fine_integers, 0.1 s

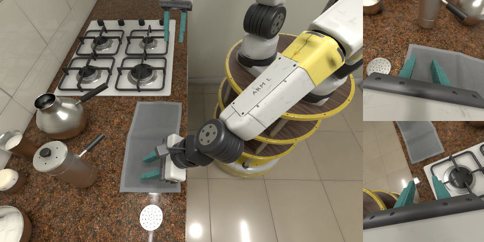R 423 -326 474, 47 33 -82, 57 -82 0, 45. L 795 -48 361, 49 -50 -71, -71 -70 1, 40. Camera 830 151 881, -36 -40 -84, -72 69 -2
42304,-32647,47375,-27015,-8527,-8514,4491,79470,-4758,36077,24561,-10240,10029,3970

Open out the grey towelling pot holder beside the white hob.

42296,-32653,47373,-27012,-8526,-8507,4491,80520,-3799,35978,24620,-10182,10203,3970
